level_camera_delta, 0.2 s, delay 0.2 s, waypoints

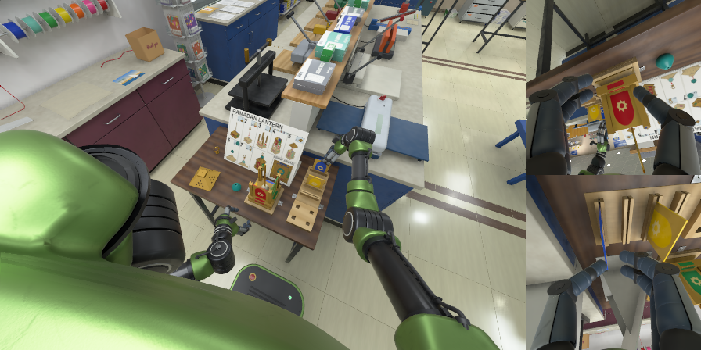R 313 704 562, -36 93 4, -39 -11 -91, 17, tips 0 -18 145, 12 17 146, -12 17 147. L -92 729 268, 33 77 55, -60 -28 75, 55, tips 0 37 145, 12 -36 147, -12 -36 146. Base. Camera 844, 0 83 55, 100 0 0

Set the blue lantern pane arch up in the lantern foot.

R507504503501500499499t500500500i500501500m500500500 L500500499500501500501t500500500i500500500m500500500 B500500500
